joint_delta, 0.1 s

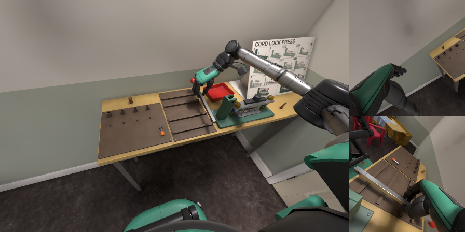R joints 74 56 -65 69 112 -81 -80, 550 -311 78, 1 1 -100, 5 100 1, 7, tips 15 36 124, 23 58 125, 6 57 125, -10 40 59, -21 40 54. L joints 94 101 -41 129 101 -92 32, 352 349 370, 0 0 -100, -100 0 0, 96, tips 15 12 123, 21 -106 124, 4 -106 125, -13 -107 122, -28 -104 102. Torso joints 220. Base. Head -18 42. Camera 145 -26 479, 59 -23 -77, -31 -95 5

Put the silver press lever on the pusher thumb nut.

R516554525546509480553493t503521491i498489496m499488494r500500499l500501498 L500501500501501501500500 B500500500
